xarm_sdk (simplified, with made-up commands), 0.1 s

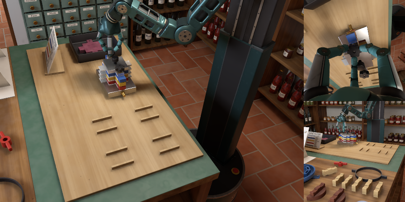R 388 -367 153, 0 0 -100, -35 94 0, 34, tips 0 -26 152, 21 12 151, -22 13 152. Base. Camera 1082 557 856, -55 -52 -65, -72 69 6
arm.set_servo_cartesian([388.1, -367.4, 153.3, -179.8, -0.2, -159.3])
arm.set_gripper_position(195)
arm.move_thumb(0.0, -26.1, 151.7)
arm.move_index(21.1, 12.2, 151.4)
arm.move_middle(-21.9, 12.6, 151.7)
base.move(0.0, 0.0, 0.0)

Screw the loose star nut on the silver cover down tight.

arm.set_servo_cartesian([388.5, -367.0, 147.2, -180.2, 0.1, -157.5])
arm.set_gripper_position(192)
arm.move_thumb(0.0, -27.1, 151.7)
arm.move_index(21.8, 13.0, 153.0)
arm.move_middle(-21.9, 12.6, 152.7)
base.move(0.1, 0.0, 0.0)
